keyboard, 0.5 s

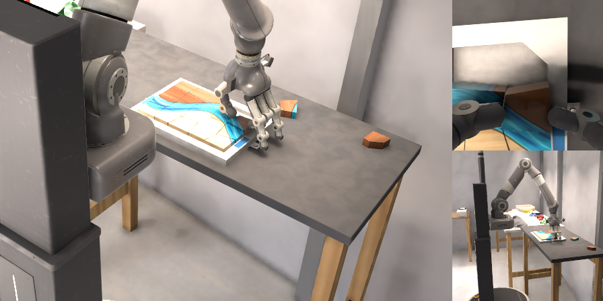R 119 887 1339, 3 100 3, 75 0 -66, 43, tips 0 -35 158, 30 94 177, 0 31 160, -30 95 176. Base. Camera 926, 5 59 81, 100 -9 0

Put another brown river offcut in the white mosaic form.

> f4 x15
